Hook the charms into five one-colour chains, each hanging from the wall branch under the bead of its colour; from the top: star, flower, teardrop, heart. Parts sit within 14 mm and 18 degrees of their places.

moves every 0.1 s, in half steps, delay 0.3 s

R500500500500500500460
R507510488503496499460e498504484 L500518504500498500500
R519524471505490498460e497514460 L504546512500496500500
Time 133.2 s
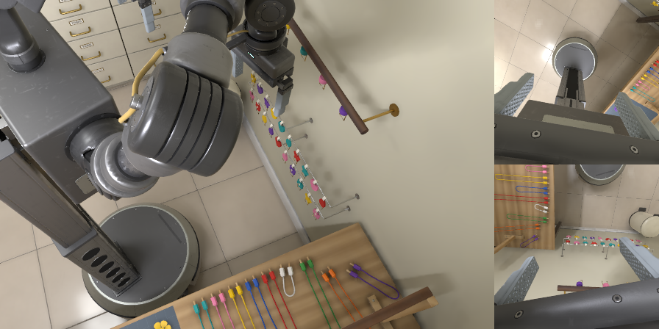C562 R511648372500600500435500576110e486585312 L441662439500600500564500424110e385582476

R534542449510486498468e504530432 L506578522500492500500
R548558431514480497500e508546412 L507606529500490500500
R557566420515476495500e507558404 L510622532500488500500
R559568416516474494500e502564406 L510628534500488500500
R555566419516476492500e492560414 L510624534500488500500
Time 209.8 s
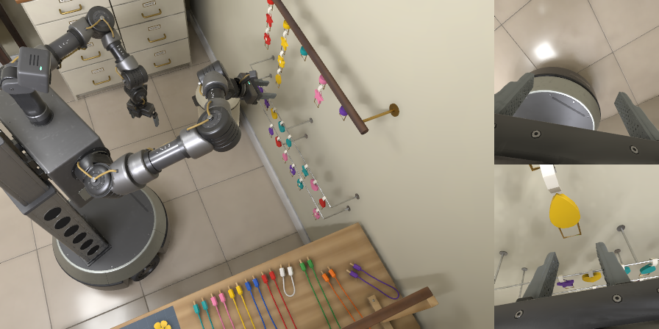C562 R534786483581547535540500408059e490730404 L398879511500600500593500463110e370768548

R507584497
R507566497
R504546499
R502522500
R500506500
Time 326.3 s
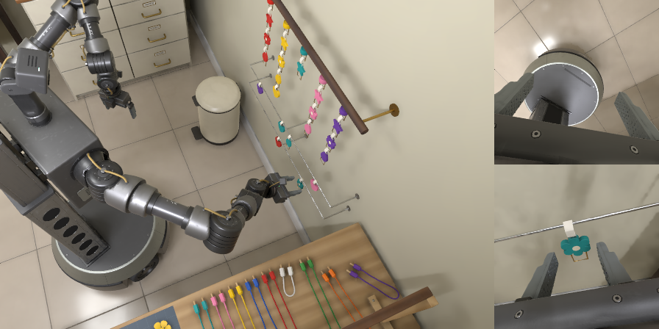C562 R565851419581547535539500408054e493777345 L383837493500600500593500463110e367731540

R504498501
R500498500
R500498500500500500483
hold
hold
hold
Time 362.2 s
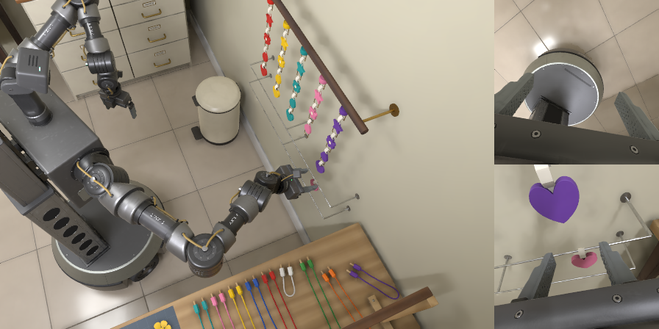C562 R569808403581547534539500408060e481764324 L383837493500600500593500463110e367731540

R502518500
hold
hold
R500500500
R502502500
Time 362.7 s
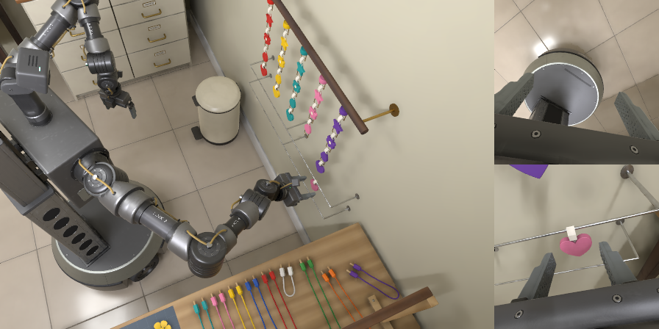C562 R569819402581547535539500408060e482766325 L383837493500600500593500463110e367731540

R517510509
R532516516
R534514516
R526508513
R513502506
R504500503
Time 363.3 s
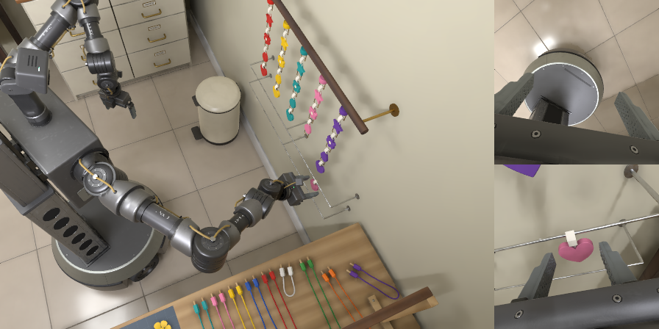C562 R574821404581547535539500408060e484766328 L383837493500600500593500463110e367731540

hold
R500500500500500500484
hold
hold
hold
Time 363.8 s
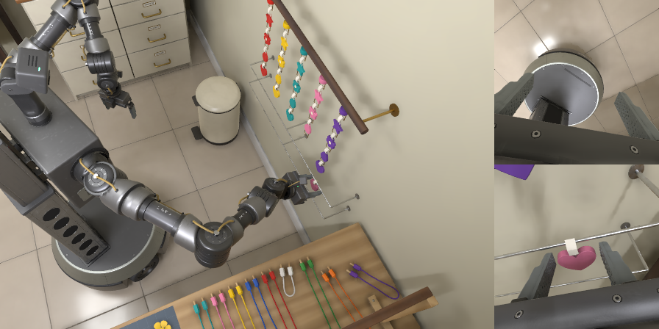C562 R577822405581547535539500408060e487765332 L383837493500600500593500463110e367731540

hold
hold
R500490500
R498480500
R492482497
R487490494
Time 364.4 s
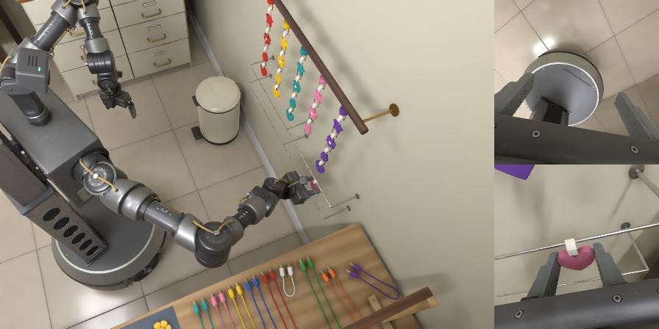C562 R577822405581547535539500408045e487765332 L383837493500600500593500463110e367731540

R477496490
R469494489
R465488492
R461476504
R466462523
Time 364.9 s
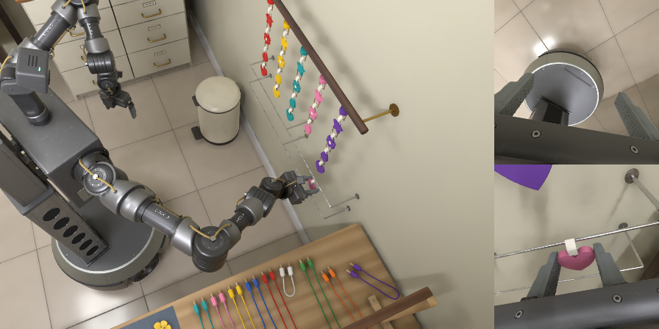C562 R573819404581547535539500408045e485765328 L383837493500600500593500463110e367731540

R469450541
R470438558
R471432566
R472428568
R477428567
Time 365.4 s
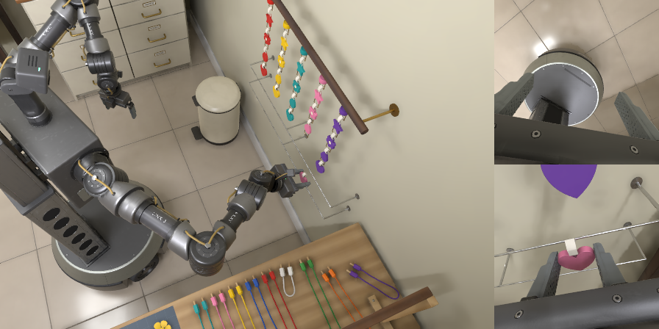C562 R564810409581547535539500408045e483765325 L383837493500600500593500463110e367731540

R481436564
R487444555
R491458541
R495470530
R497486516
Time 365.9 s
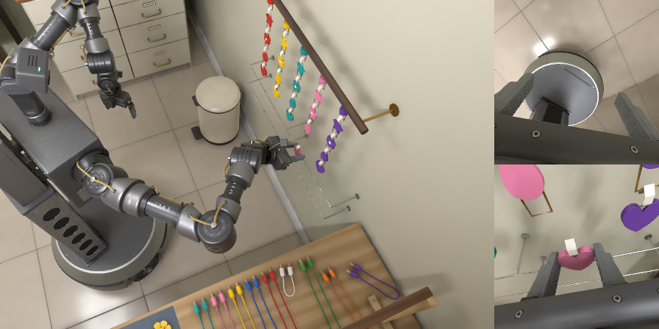C562 R558792426581547535540500408045e489756338 L383837493500600500593500463110e367731540

hold
hold
hold
R519500507
R534500516e505494517
R536500516e505490519
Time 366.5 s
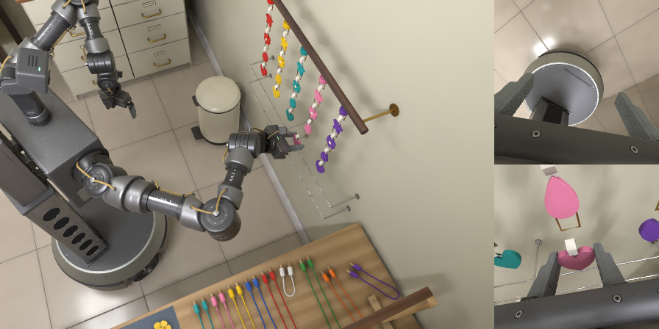C562 R557787431581547535539500408045e492751345 L383837493500600500593500463110e367731540

R526500513
R513508506
R504516501502500500500
R500516498
R498510500500500500515
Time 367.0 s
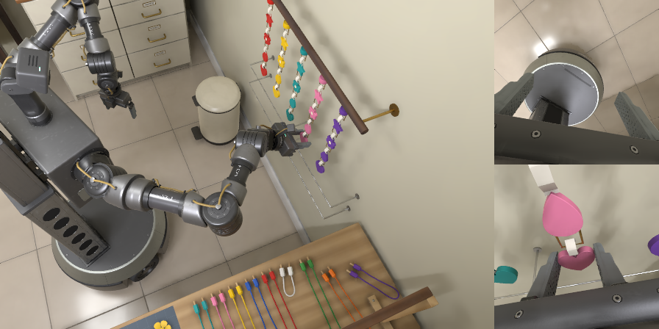C562 R564787434581547535539500408045e493749349 L383837493500600500593500463110e367731540

hold
hold
hold
hold
hold
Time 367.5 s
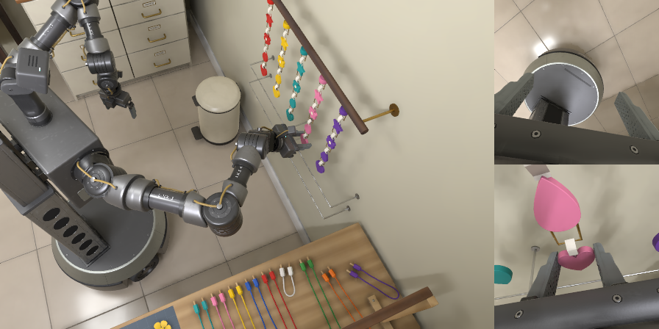C562 R564790434581547535539500408049e493751349 L383837493500600500593500463110e367731540

hold
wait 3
R475500490
R453502480
R442512474
R440528474
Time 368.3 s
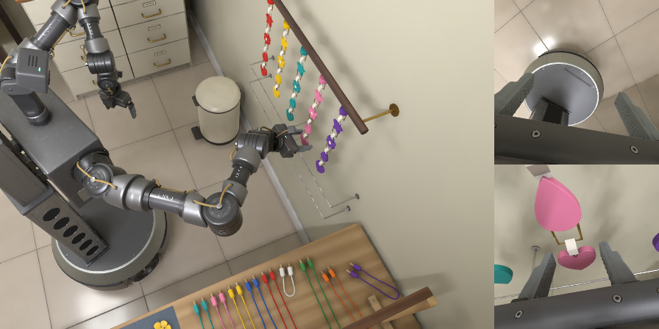C562 R564790434581547535539500408060e493751349 L383837493500600500593500463110e367731540

R438540473
R434544471
R430544470
R430544472
R436542473
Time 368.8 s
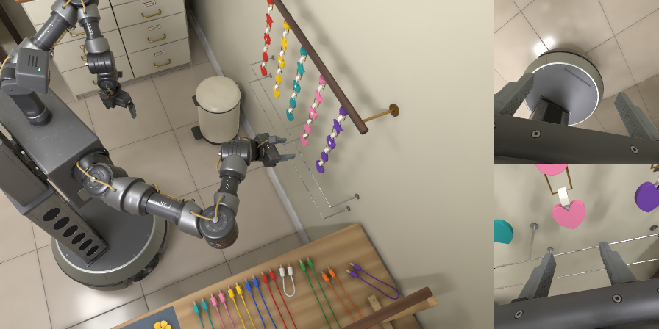C562 R548796427581547535539500408060e490754341 L383837493500600500593500463110e367731540

R443538476e495502491
R455530480e497500495
R468520486
R483512493
hold
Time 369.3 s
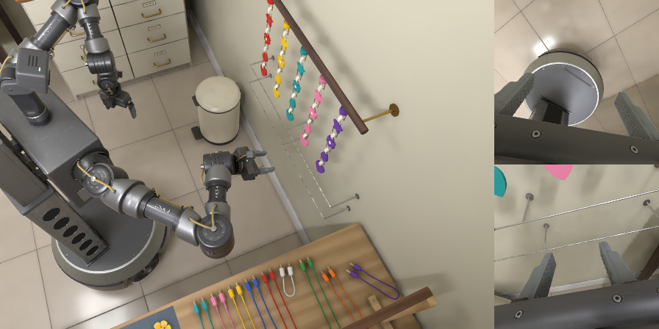C562 R531807420581547535539500408060e488758335 L383837493500600500593500463110e367731540

R500500500
hold
hold
R500498500
hold
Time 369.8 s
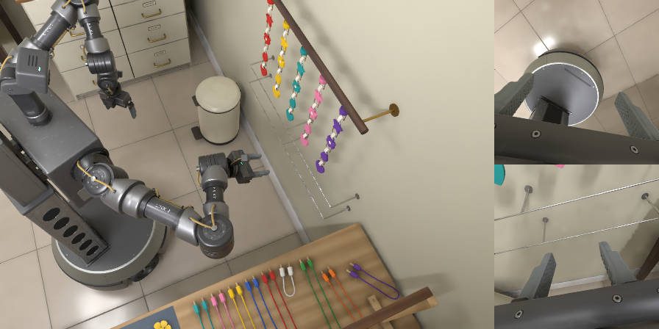C562 R528809419581547535539500408060e488758335 L383837493500600500593500463110e367731540

hold
hold
hold
hold
hold
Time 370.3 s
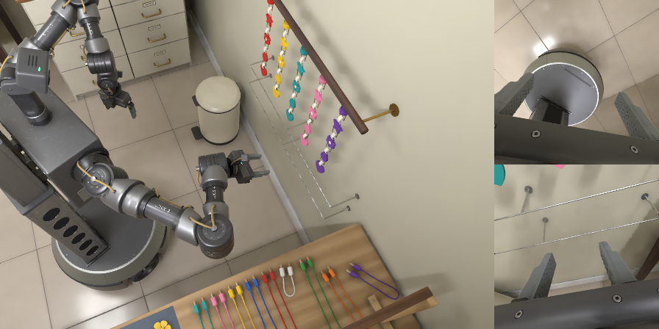C562 R528809419581547535539500408060e488758335 L383837493500600500593500463110e367731540

done
